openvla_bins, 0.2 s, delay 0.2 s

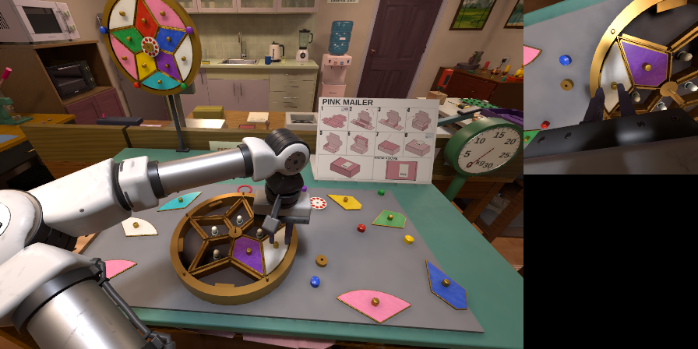R 41 145 493, 0 82 57, -100 -4 6, 24. Base. Head 4 35. Camera 1341, 0 -82 -57

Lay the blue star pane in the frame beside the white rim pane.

165 132 122 128 133 132 55 128 128 128 128 128
